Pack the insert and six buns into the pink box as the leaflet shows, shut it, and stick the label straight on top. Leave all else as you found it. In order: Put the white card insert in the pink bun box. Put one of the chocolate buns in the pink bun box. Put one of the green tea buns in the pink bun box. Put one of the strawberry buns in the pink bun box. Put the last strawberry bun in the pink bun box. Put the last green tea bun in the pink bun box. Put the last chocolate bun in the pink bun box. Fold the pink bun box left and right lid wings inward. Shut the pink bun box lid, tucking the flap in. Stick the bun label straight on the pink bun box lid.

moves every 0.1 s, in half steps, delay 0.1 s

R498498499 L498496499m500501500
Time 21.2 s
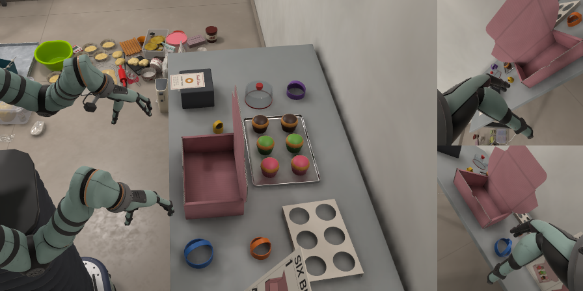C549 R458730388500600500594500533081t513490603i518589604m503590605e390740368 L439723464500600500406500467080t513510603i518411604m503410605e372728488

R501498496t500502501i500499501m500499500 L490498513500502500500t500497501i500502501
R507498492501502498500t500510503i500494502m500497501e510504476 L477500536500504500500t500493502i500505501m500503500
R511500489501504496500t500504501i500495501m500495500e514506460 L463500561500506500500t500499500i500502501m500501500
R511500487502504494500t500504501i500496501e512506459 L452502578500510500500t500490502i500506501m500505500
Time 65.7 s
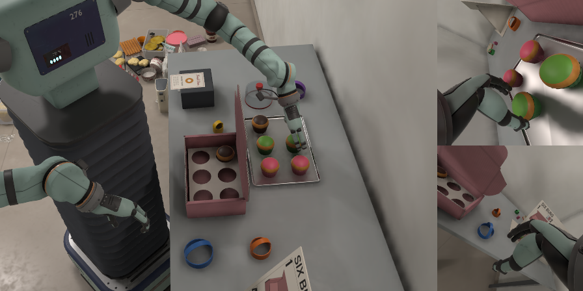C549 R449722377507600499599493486055t513505605i518573606m503573606e354664359 L558757472526597505480500598063t513499605i518423605m503423605e497698546

L497514501t500496500i500505500m500505500
L497502501t500496500i500505500m500505500
Li500505500m500505500
Lt500496500i500505500m500505500
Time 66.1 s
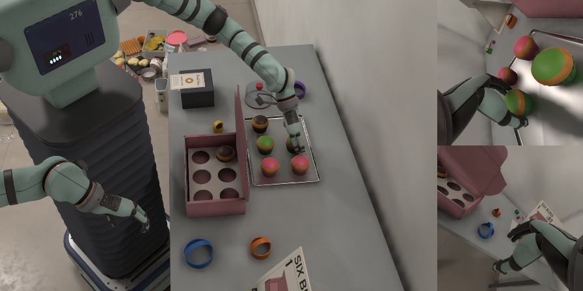C549 R449722377507600499599493486055t513505605i518573606m503573606e354664359 L558760472526596505480500598053t513495605i518429605m504430605e497698545

Lt500496500i500505500m500505500
Lt500501500i500499500m500502500
Lt500497500i500502500
Lt500493500i500504500m500501499
hold
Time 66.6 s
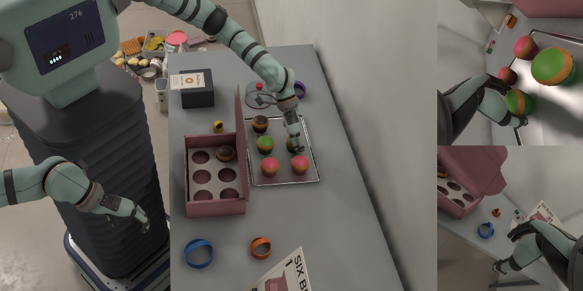C549 R449722377507600499599493486055t513505605i518573606m503573606e354664359 L558760472526596505480500598050t513495605i518431605m503433606e497698545

Lt500492500i500505500m500503500
Lm500503500
hold
hold
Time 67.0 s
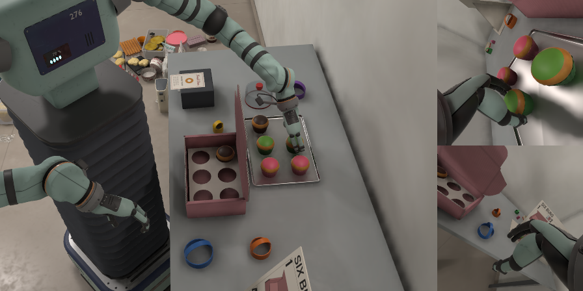C549 R449722377507600499599493486055t513505605i518573606m503573606e354664359 L558760472526596505480500598047t513493605i518433606m503433606e497698545

hold
hold
L498496499t500493499i500505499m500503499
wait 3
L497470501
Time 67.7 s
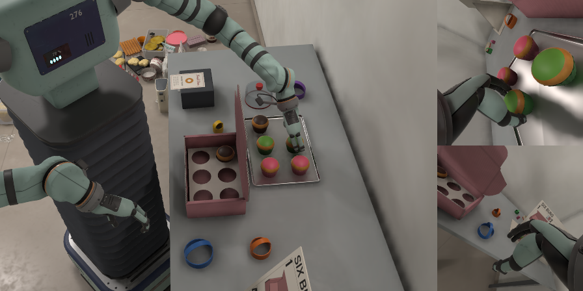C549 R449722377507600499599493486055t513505605i518573606m503573606e354664359 L558760472526596505480500598044t513491604i518434605m504434605e497698545

L497442503
L488422515500502500500
L476414529
L454436553500504500500e482464573
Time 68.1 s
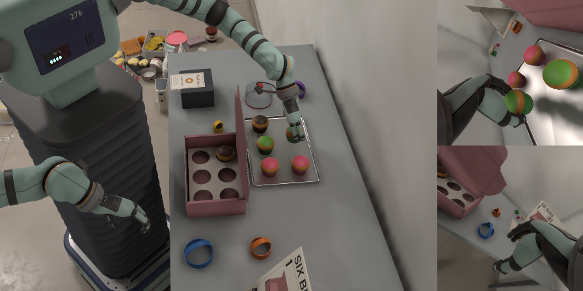C549 R449722377507600499599493486055t513505605i518573606m503573606e354664359 L555745475526596505481500598044t513491604i518434605m504434605e498691553

L437466574500506500500t500493500i499505500m500504500
L428484585499508502500
L425488587499508502500
L421490581500510500500e443452579
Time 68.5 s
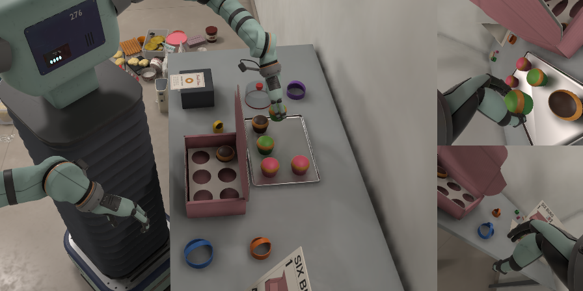C549 R449722377507600499599493486055t513505605i518573606m503573606e354664359 L541740492527596504486500599042t513491604i517435605m503436605e488682573

L416488572499514502500e440452571
L406486560501520503500
L398484546502524501500
L394482525500528500500
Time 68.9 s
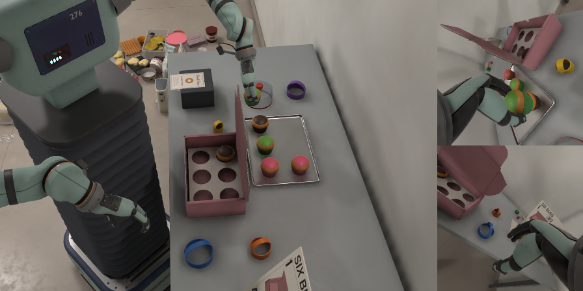C549 R449722377507600499599493486055t513505605i518573606m503573606e354664359 L521738505527596500500500600042t513490604i517435605m503436605e475671586

L392482503499530502500
L403486468501522503500e481510505
L420490436501508503500e491560484
L451494412499488502500e499602459
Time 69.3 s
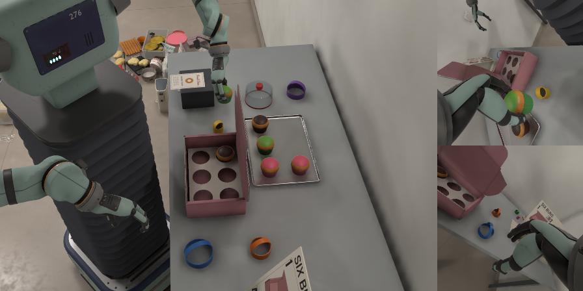C549 R449722377507600499599493486055t513505605i518573606m503573606e354664359 L500735498526596497515499599042t513490604i517436605m503436605e469674588

L479500401500472500500e506628431
L496500400500466500500e507628410
L505500405497464501500
L508502409497464501500
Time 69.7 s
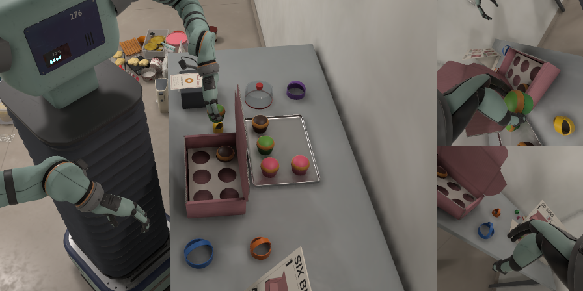C549 R449722377507600499599493486055t513505605i518573606m503573606e354664359 L499736477526596503491500600042t513490604i517436605m503436605e471700570

L507502410500464500500
L507502410500462500500
L507504410500462500500
L508506413500464500500
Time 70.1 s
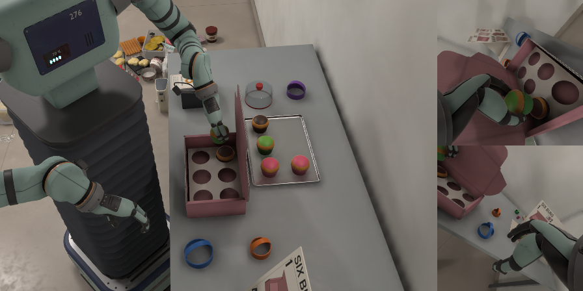C549 R449722377507600499599493486055t513505605i518573606m503573606e354664359 L501737457524597510463499593042t513490604i517436605m503436605e470717543

L507510417498466499500
L504526441499476497500
L503542471501488498500
L502530494
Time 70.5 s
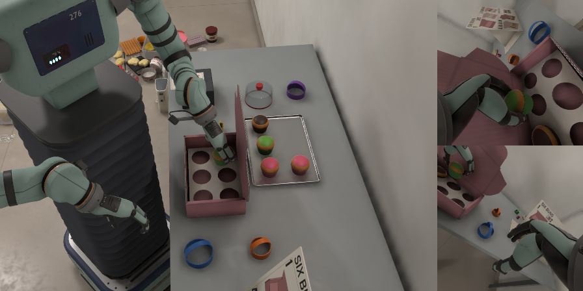C549 R449722377507600499599493486055t513505605i518573606m503573606e354664359 L503743443523596515447499585041t513490605i517436605m503436605e467722526

L499510502
hold
hold
hold
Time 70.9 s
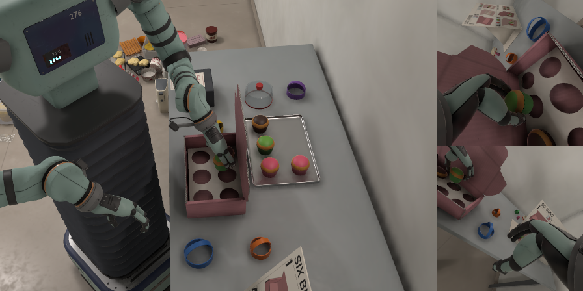C549 R449722377507600499599493486055t513505605i518573606m503573606e354664359 L503745443523596515446500584041t513490605i517436605m503436605e467722526

hold
L500498504
hold
hold
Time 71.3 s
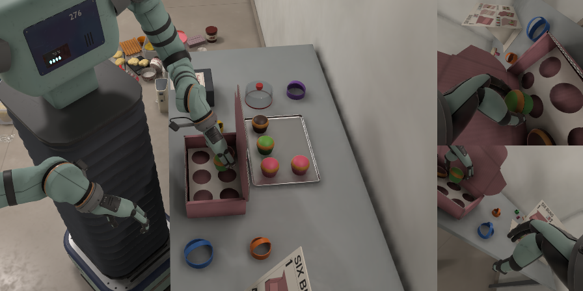C549 R449722377507600499599493486055t513505605i518573606m503573606e354664359 L503745443523596515446500584041t513490604i517436605m503436605e467722526

hold
L499498502500498500500
hold
L504508500
L515528500497500501500
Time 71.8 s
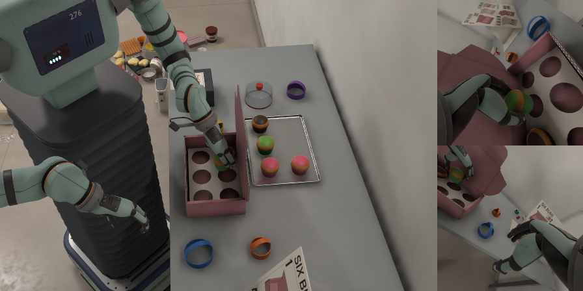C549 R449722377507600499599493486055t513505605i518573606m503573606e354664359 L503745443522596515446500584041t513490605i517436605m503436605e467722526

L518542498
L513550499
L504548500
L501538503
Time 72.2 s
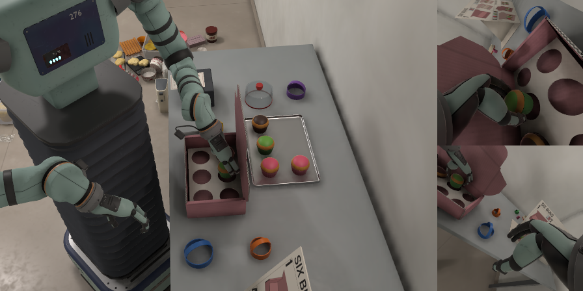C549 R449722377507600499599493486055t513505605i518573606m503573606e354664359 L506755443522597514446500584041t513490605i517436605m503436605e469721528

L499524502t500497500i501502500m500501500
L497508501499500502500t500499500i500501500m500501500
Lt500501500i500499500m500499500
L499500502t500502500i500498500m500498500
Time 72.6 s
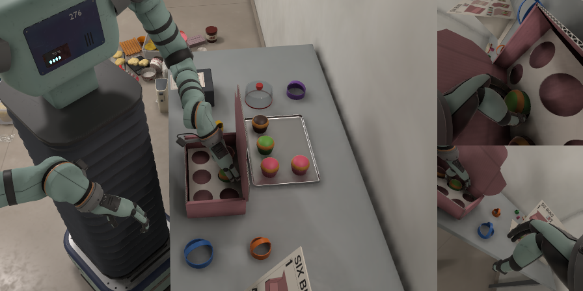C549 R449722377507600499599493486055t513505605i518573606m503573606e354664359 L506760443521597514446500584042t513491605i517435605m503436606e469721528

Lt500502500i500497500m500497500
Lt500503500i500496500m500497500
Lt500508500i501487500m500490500
Lt500508500i501486500
